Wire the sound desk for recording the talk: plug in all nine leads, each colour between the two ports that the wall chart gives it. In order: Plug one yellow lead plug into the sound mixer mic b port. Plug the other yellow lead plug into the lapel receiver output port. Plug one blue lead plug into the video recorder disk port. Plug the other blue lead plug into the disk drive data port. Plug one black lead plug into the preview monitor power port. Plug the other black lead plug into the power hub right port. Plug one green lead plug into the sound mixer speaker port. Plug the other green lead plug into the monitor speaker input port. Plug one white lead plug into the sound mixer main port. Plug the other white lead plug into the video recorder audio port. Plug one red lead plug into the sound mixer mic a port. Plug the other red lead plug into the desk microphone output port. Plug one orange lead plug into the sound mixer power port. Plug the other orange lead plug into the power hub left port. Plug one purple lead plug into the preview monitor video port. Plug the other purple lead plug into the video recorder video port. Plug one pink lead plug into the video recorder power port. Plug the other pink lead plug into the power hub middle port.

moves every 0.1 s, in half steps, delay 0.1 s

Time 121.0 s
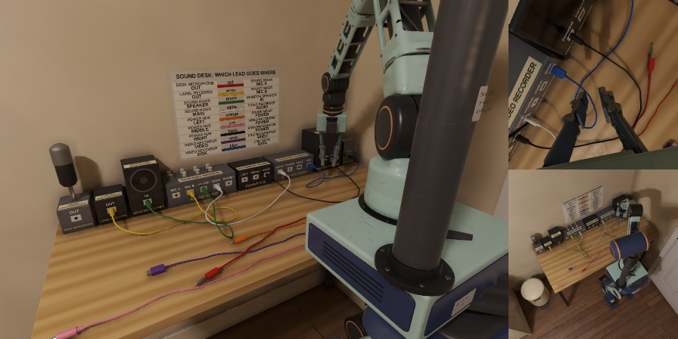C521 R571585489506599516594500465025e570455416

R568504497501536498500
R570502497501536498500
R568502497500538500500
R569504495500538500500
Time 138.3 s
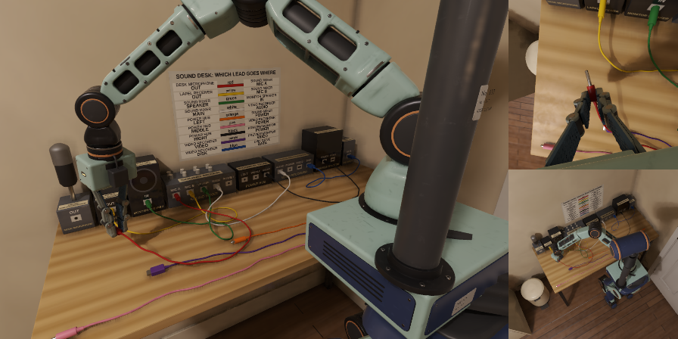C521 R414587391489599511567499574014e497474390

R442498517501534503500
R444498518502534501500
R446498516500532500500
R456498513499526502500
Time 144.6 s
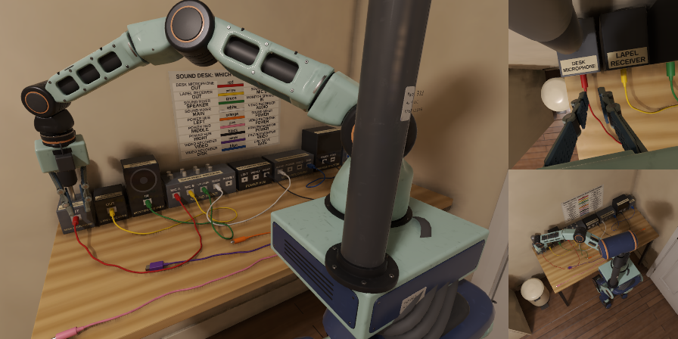C521 R386584411489598514578500562023e477482395

R553502504499462497500e545462537
R555502505499462497500
R553502504498462499500
R553502504500464500500
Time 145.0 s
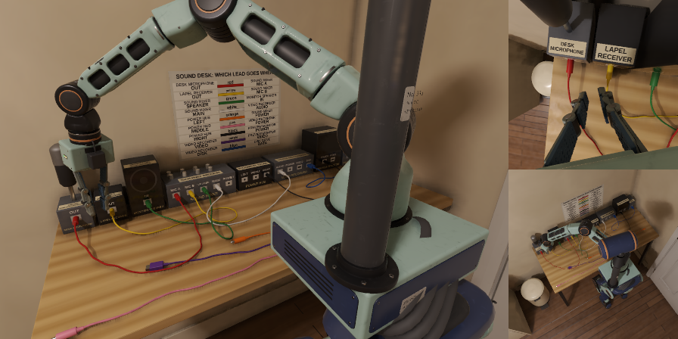C521 R398585412485598510557500582023e487474402

R553502506500464500500
R553502506499462497500
R554502509499462497500
R552502508500464500500
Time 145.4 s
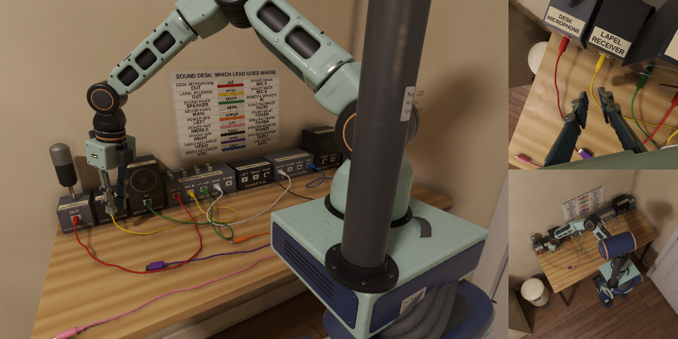C521 R410585413483598505531500595023e496468408

R553502506500464500500
R553502506498462499500
R552504508499462497500
R552504508501464498500
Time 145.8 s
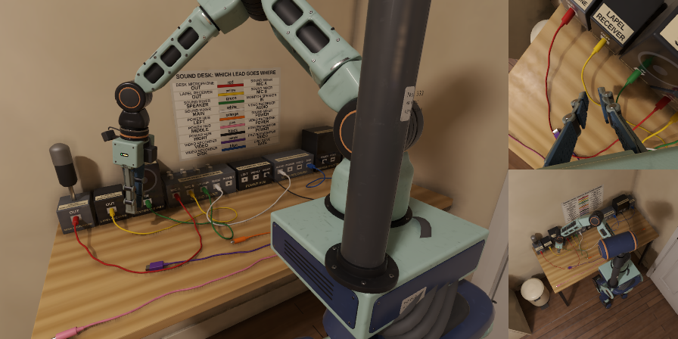C521 R421586415482598500503500600023e506465414

R553502506500464500500
R552502508500462500500
R552504508500462500500
R553504506498464499500
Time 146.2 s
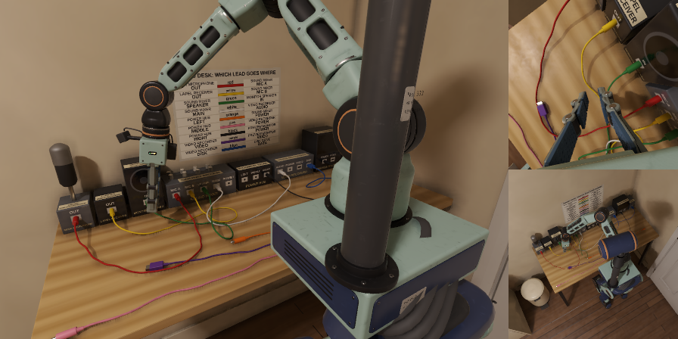C521 R433586417483598496474499597023e516464419

R548502507499466497500e543506530
R538502506501474498500e535508523
R526502504500482500500e523504514
R514502502500490500500
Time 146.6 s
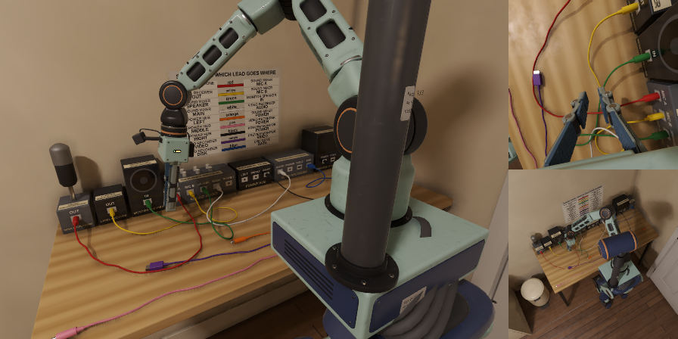C521 R442587418484598492453499588023e524465423

hold
hold
hold
hold
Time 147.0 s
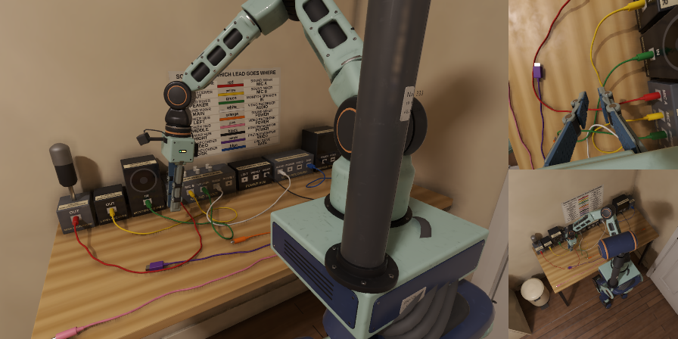C521 R443587418485598492451500587023e524465424

hold
hold
R501500503
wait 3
B498498500
B492493500
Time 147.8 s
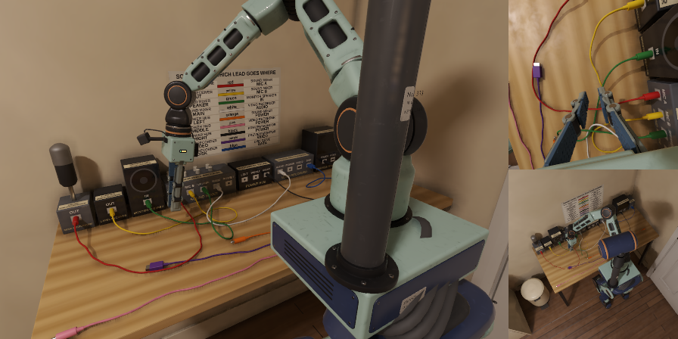C521 R444587418485598492451500587023e524465424

B484486500
R501498498500500500500 B477479500
B471474500
B466470500
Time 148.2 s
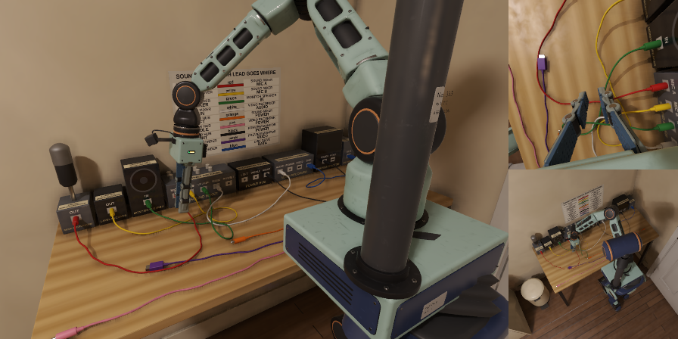C521 R453587415485599492451500587023e536465419

B463467500
B463467500
B466469500
B469472499
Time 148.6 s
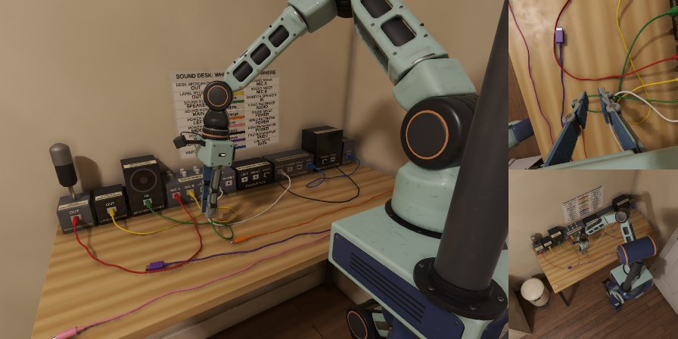C521 R473587407485598492451500587023e556465412

B474476499
B480482500
B488489500
B495496500
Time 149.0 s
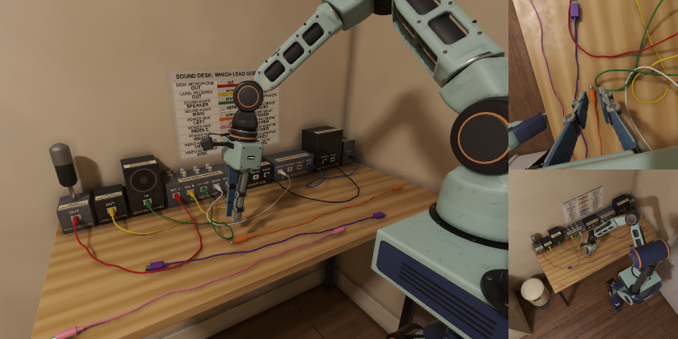C521 R487587402484598492451500587023e568465407

hold
hold
hold
hold
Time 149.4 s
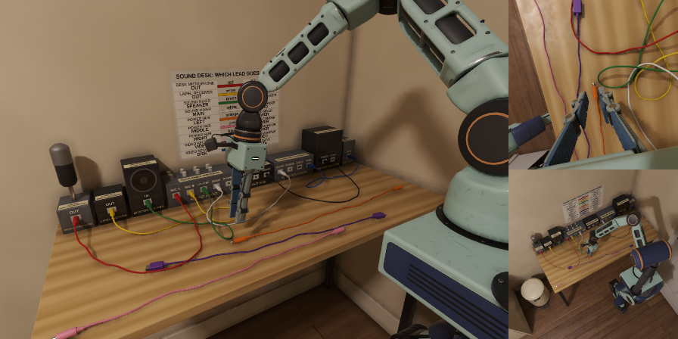C521 R487587402485598492451500587023e568465407

R506516502500504500500
R509536505500510500500
R510552507500510500500
R511558505500510500500
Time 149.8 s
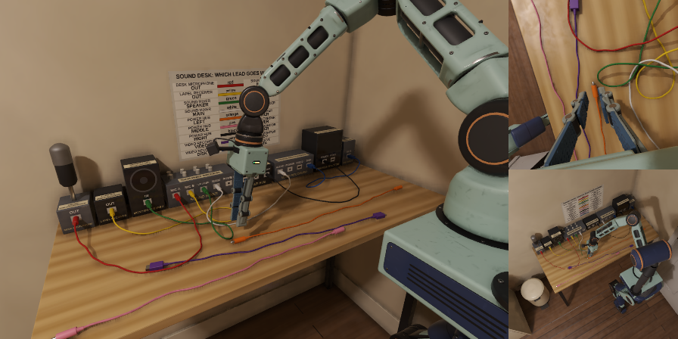C521 R488592403484598492455500589023e565467408

R508552502
R502540501500502500500
R500528500
R499518502
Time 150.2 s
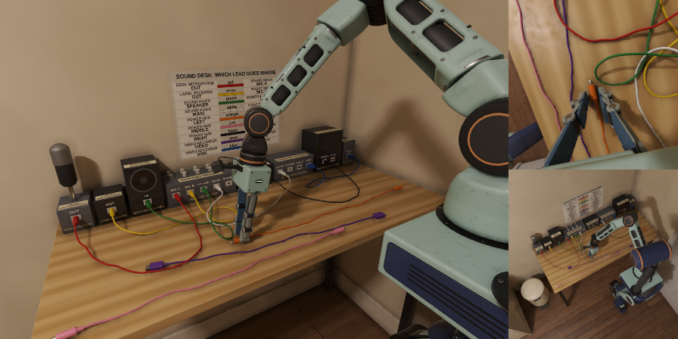C521 R490603403484598492458500591023e561471410

R500510500
hold
hold
R500506500500500500490
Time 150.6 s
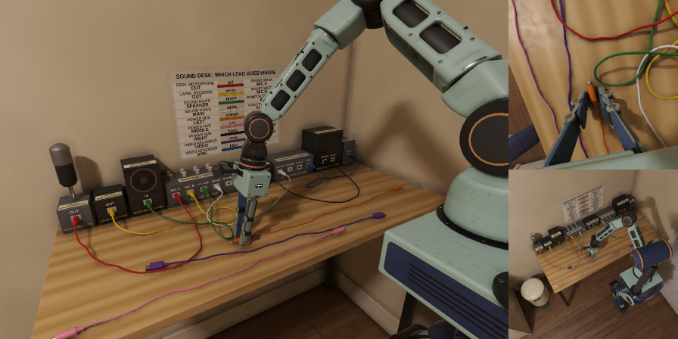C521 R490604403484598493458500591022e561471410

R500504500500500500490
R500504500500500500490
R500504500500500500493
R500504500500500500494
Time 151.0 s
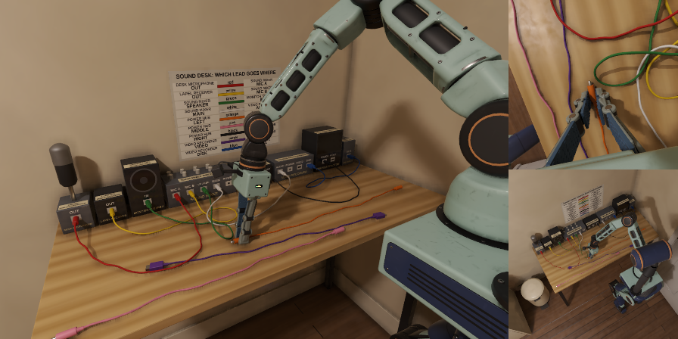C521 R490604403484598493458500591012e560471410

R500504500500500500494
hold
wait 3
R499482510500508500500
R498460520500516500500
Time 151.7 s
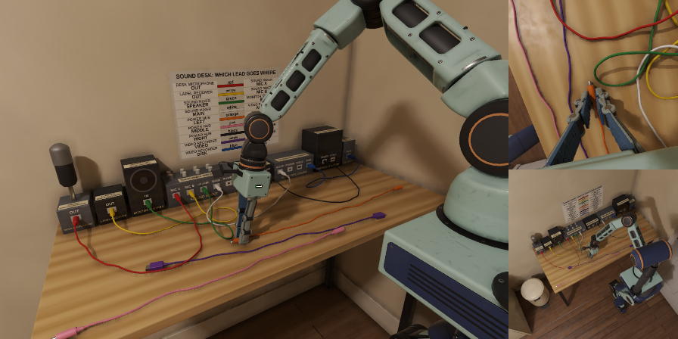C521 R490604403484599493459500591012e561470409

R497444530500526500500
R492440539498532499500
R492450546498536499500
R491466548500538500500
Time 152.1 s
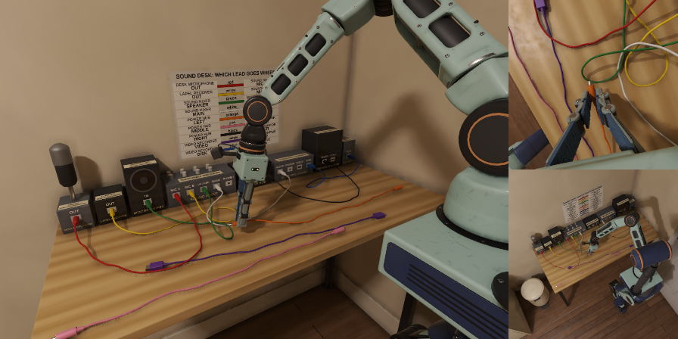C521 R488592411483598496479500598012e566464406

R491480550500538500500
R491488550500536500500e498500499
R493494550502536501500e494504500
R492498552502538501500e488504498
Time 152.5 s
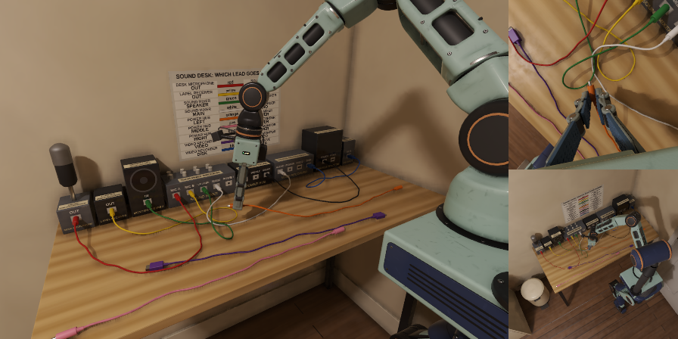C521 R487588422483598501508500600012e565464405

R491498550500538500500
R493498550500538500500
R493500548500538500500
R491500550502538501500
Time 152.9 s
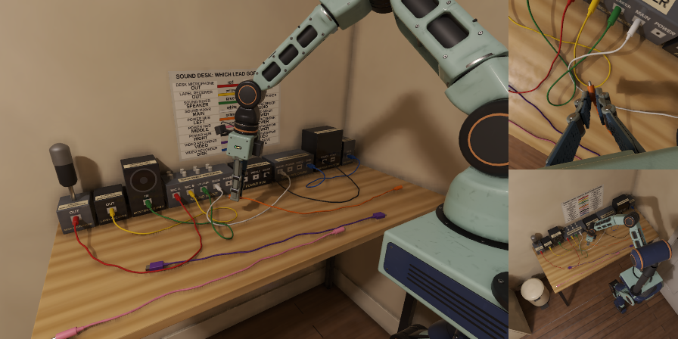C521 R485587433484598506536501593012e562465405

R491498550502536501500
R493498550502536501500
R493498550500536500500
R493500550500538500500
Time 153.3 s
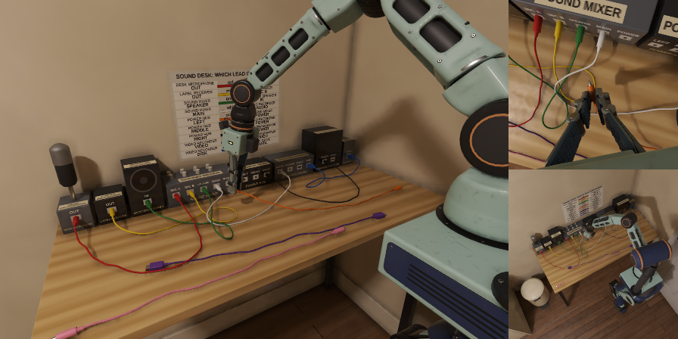C521 R484587444486598511561500580012e557468405

R491500550500538500500
R491502548502536501500
R493510544502532501500
R494520540502528501500
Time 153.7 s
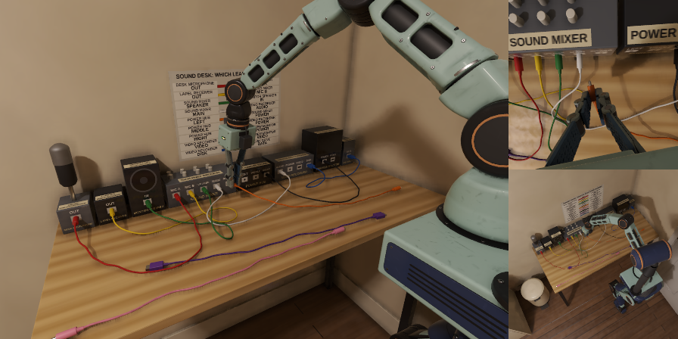C521 R482587454489598514580500560012e552473406

R494532534500522500500
R495536530500516500500
R495524524502510501500
R497510516
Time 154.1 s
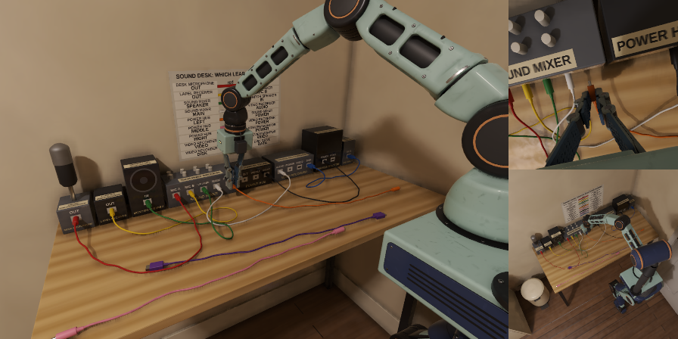C521 R481594462492599515589500547012e548479409

hold
hold
hold
hold
hold
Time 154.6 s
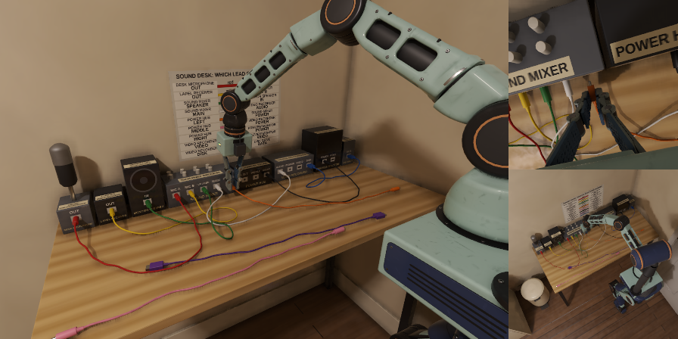C521 R480594463492598516589500546012e548480409

hold
R498498499
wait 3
R501504511
R500506519498498499500
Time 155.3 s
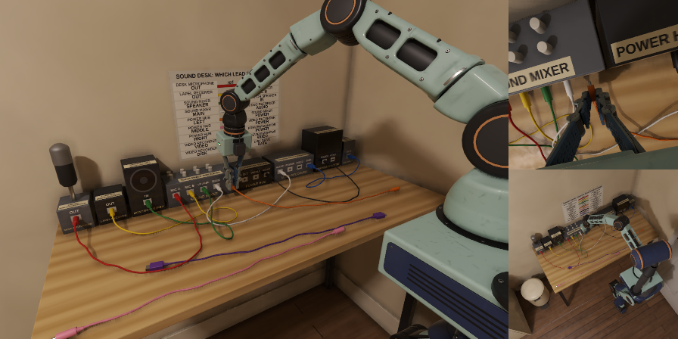C521 R480594463492598516589500546012e548480409

R498504520
R493500517
R491498514502500501500
R490498520
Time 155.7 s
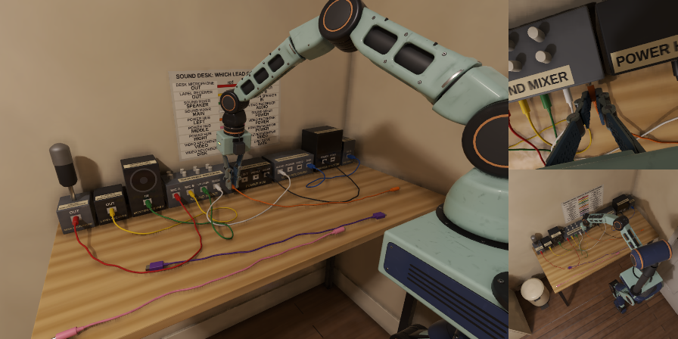C521 R479595466492599515588500547012e547484411

R488498524
R488498526
R489498522
R493498517
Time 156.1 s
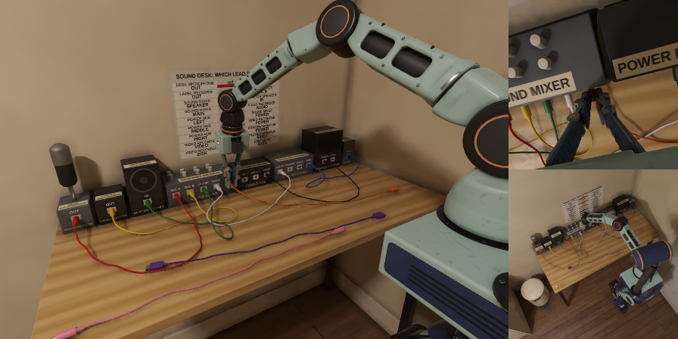C521 R479595468493599513588500547012e546486412

R498500506
R503502497
R504502495
hold
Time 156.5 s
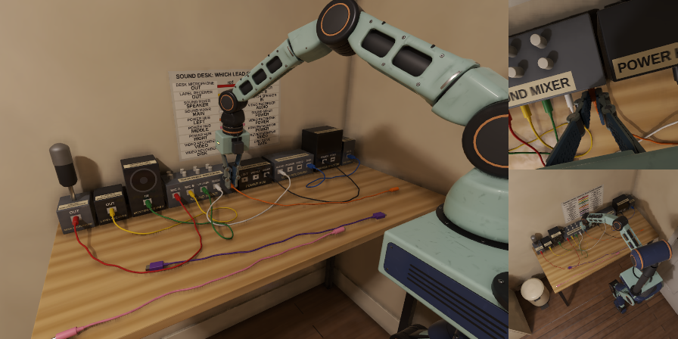C521 R479595468491598516588500547012e547484411

hold
R503500499498500499510
R503498499
R504480493
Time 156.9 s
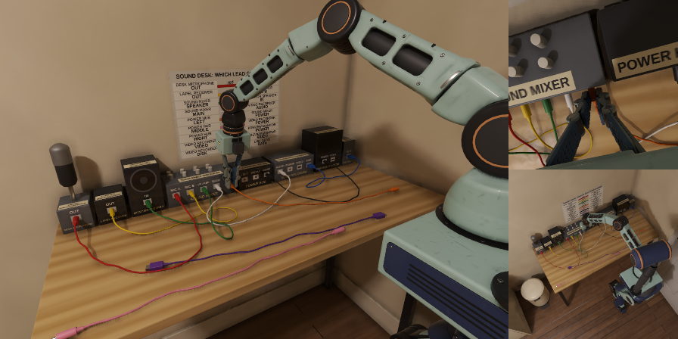C521 R479595468491598515588501547020e547484412

R510462488500502500503e516470490
R535452490501510498500e529454486
R563456492501518498500
R585472502500528500500
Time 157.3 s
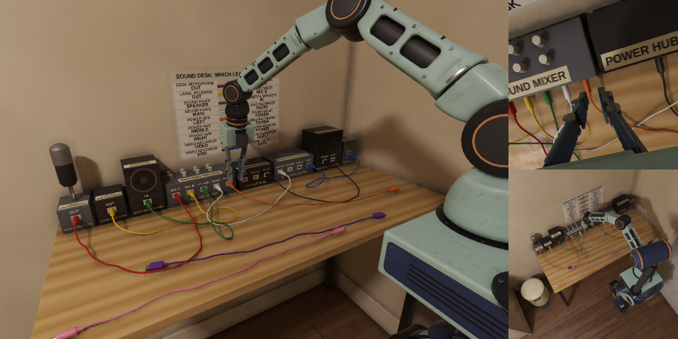C521 R487586466493598516592500540023e553474408

R600490508498534499500
R607500512498536499500
R606500510498536499500
R606500508498536499500
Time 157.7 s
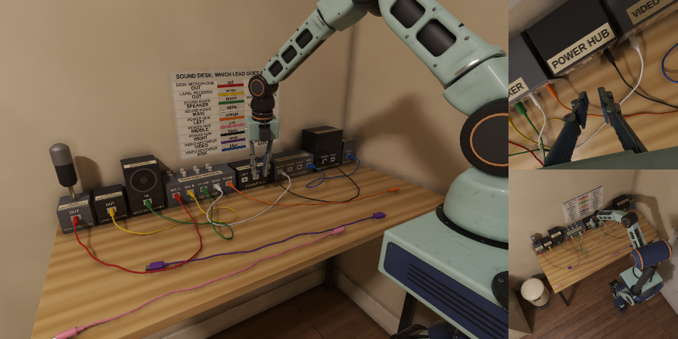C521 R509584468497598517599501515023e562465405

R604502509499536497500
R606502508499536497500
R605502507500534500500
R607502506500536500500e538482493
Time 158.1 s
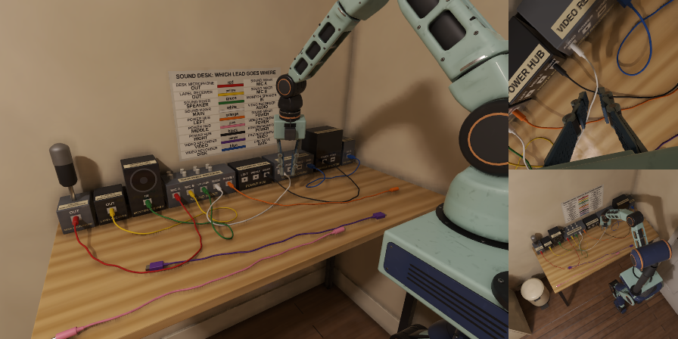C521 R532585469501598517599501488023e570459402

R608502504499536497500e535484494
R606502504499536497500e531486493
R606504504499536497500
R605502506500534500500
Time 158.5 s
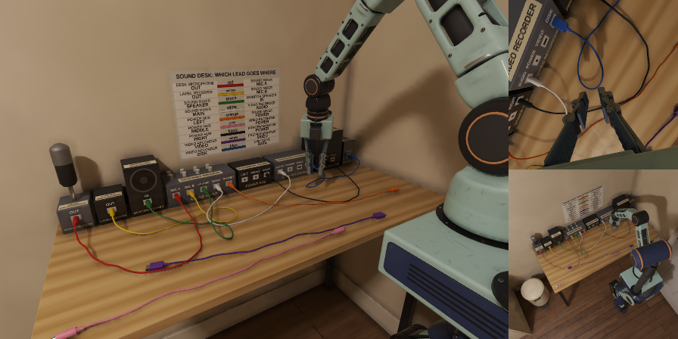C521 R556585470507599516592500461023e578456401

R605502506500534500500
R606502504499534497500
R606502504499534497500
R606504504500536500500
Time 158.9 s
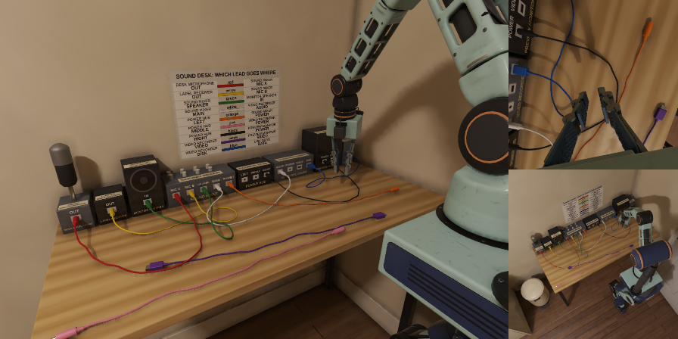C521 R579586471510599513579500438023e584455401

R608504504500536500500
R606502504501534498500
R603502505501534498500
R604502503500536500500
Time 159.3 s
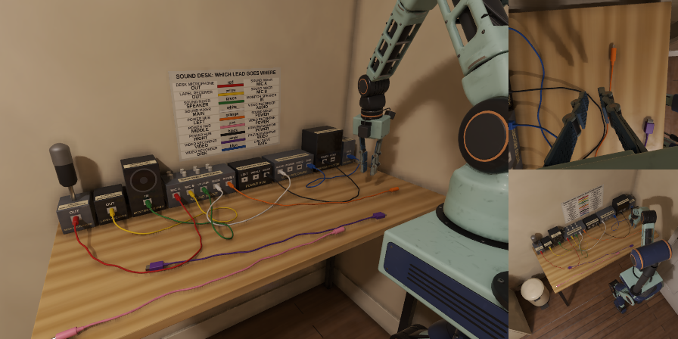C521 R602586471514599510559500420023e591456402

R599504504500534500500e538510512
R580502504501526498500e531510510
R558502501501518498500
R533500502501510498500
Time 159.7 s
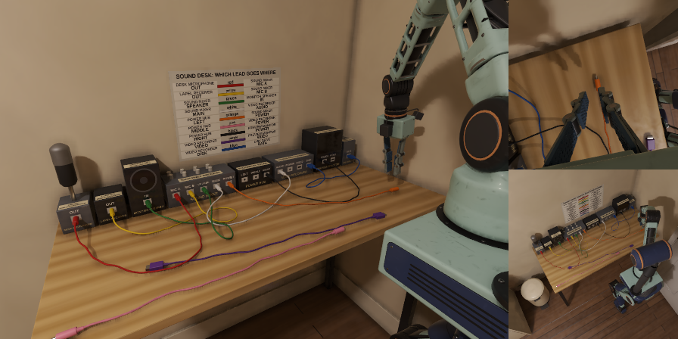C521 R620587472515599507542500409023e598458404

R519500500498506499500
hold
hold
hold
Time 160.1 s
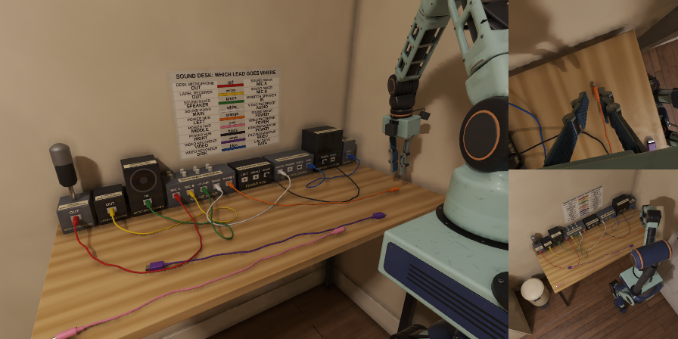C521 R623587472516599506539499408023e599458405

R495516496503500499500
R492536493
R488552492
R490558493
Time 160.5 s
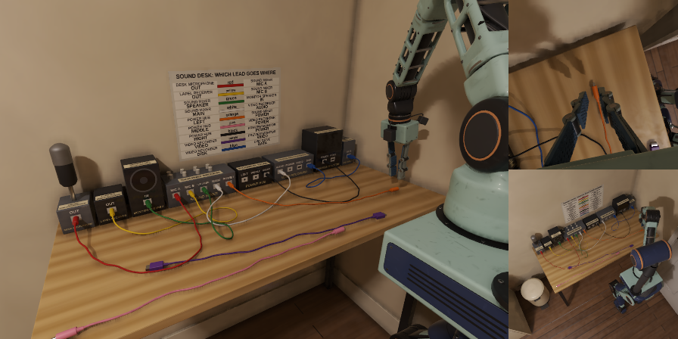C521 R621594471516598507539500408023e597460408

R494554494
R499540497
R500528500
R500520500
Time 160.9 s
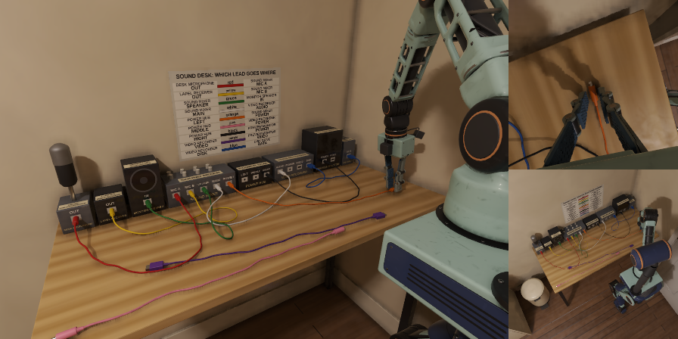C521 R620603470516598507539500408023e597465412

hold
R500510500500500500490
R500508500500500500490
R500508500500500500490
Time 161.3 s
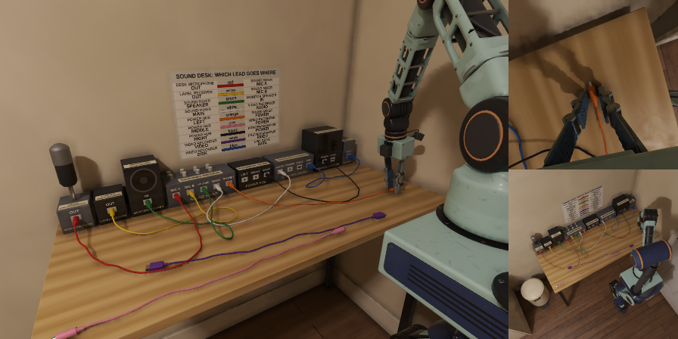C521 R620603470516598507539500408016e597466413

R499508502500500500484
hold
hold
hold
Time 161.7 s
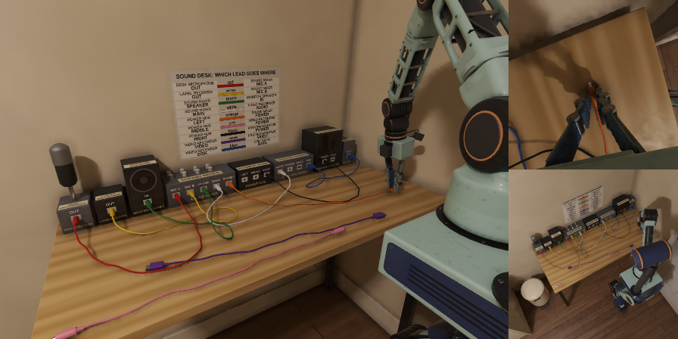C521 R620604470516598507539500408012e597466413

hold
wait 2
R489486501500496500500
R478464504500490500500
R465434504500484500500
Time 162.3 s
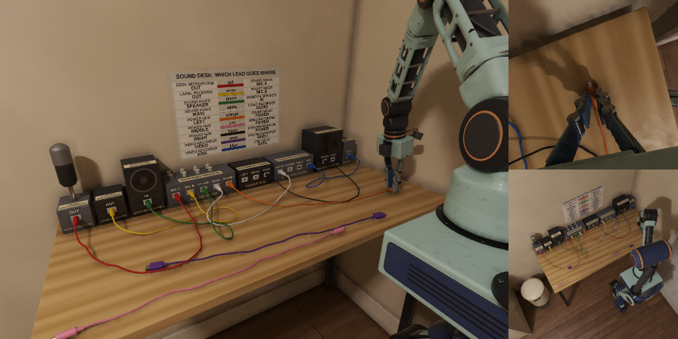C521 R618600471516598508542500409012e596463410

R455416503500478500500
R444412504500474500500
R434420503498470499500
R420442500498468499500
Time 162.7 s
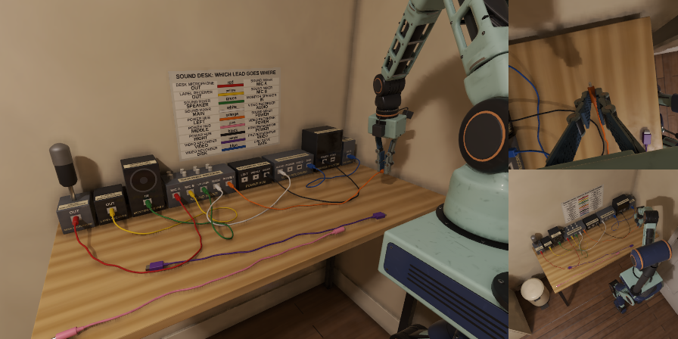C521 R606582471514598511559500419012e592453399

R407462496500464500500e486480472
R399480494500462500500
R399486494499464502500
R397490493499464502500
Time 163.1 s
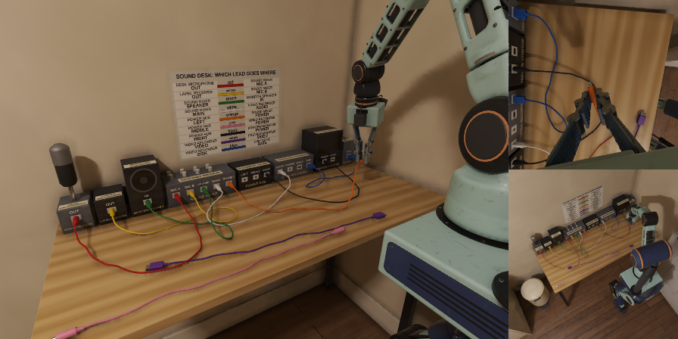C521 R585576470511598514579500439012e588450394

R397492493500462500500
R395494493500462500500
R393498494499464502500
R391502493499462502500
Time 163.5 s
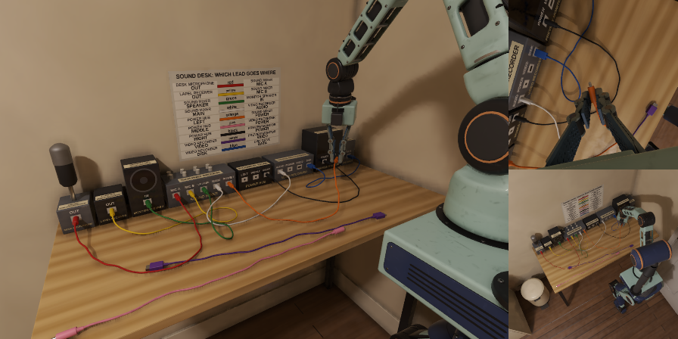C521 R561574469507598517593500464012e582450394

R394506492500462500500
R394508492499464502500
R394512492499466502500
R395518493500466500500e469526524
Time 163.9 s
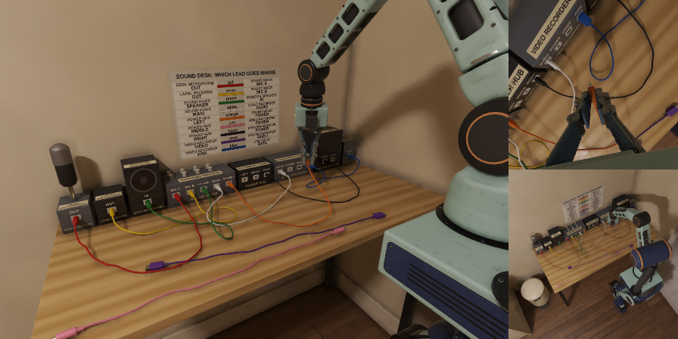C521 R538576467502599517600499490012e575454397

R391522493502466501500
R395524493501466503500
R395524493499466502500
R395526493499468502500
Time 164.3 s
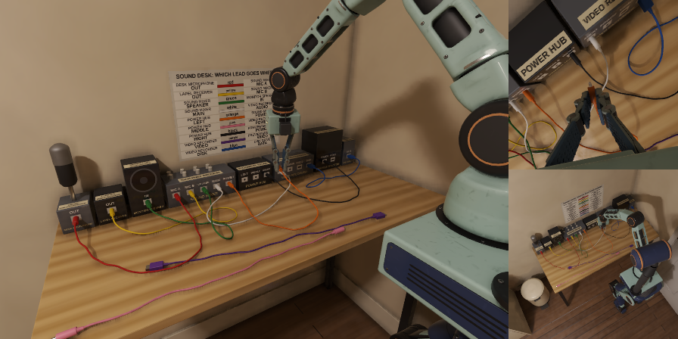C521 R514581466498599517599499517012e566461403

R399530494501468503500
R415534498501468503500
R434540509502472501500
R464542520502478501500
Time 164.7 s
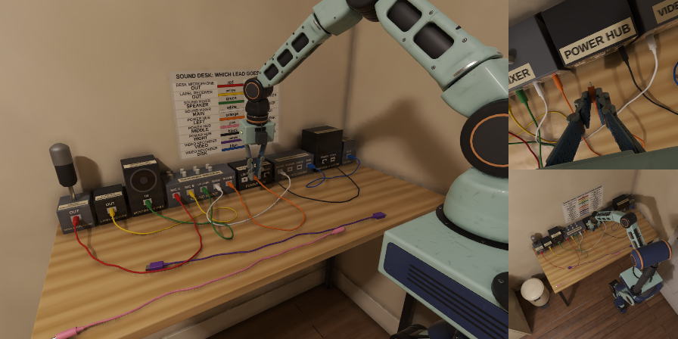C521 R496589466494599516592499539012e557472409

R486538525501484503500
R497524522499492502500
R500510515
R498502506
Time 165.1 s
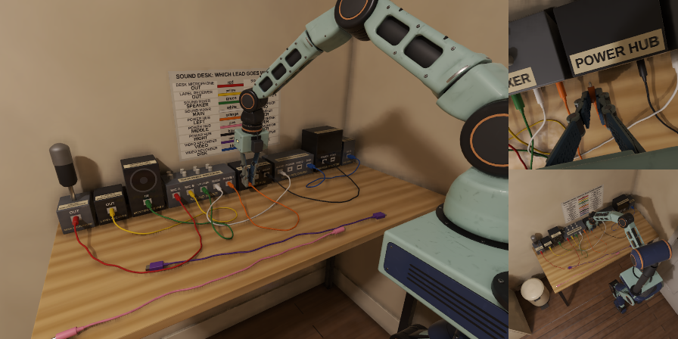C521 R494595470492599515589500546012e556478413

R499500502502500501500
hold
R502500501
hold
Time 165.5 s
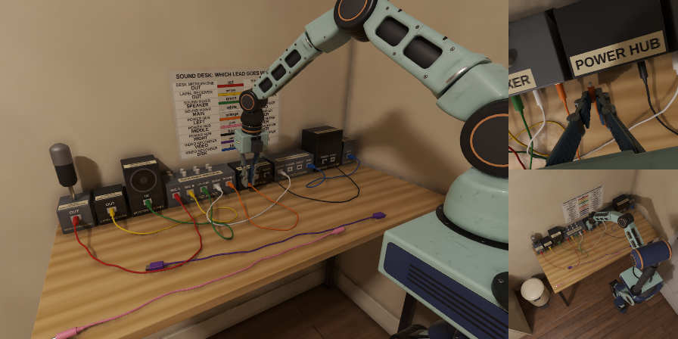C521 R493595470492598516589500546012e556478413

hold
R499502510500498500500
R500502519
R498502520498498499500
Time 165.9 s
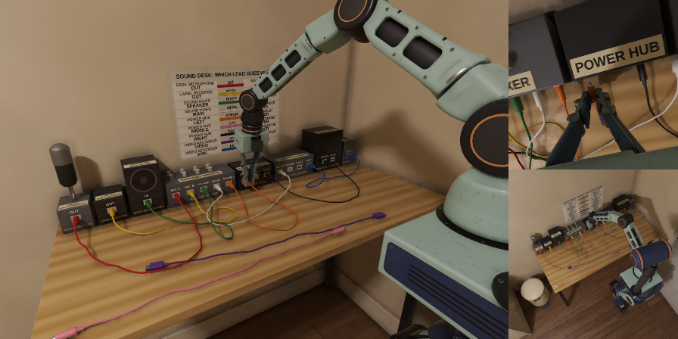C521 R494595473492598516588500547012e556479414

R495500517
R491500514
R490500518502500501500
R489500522
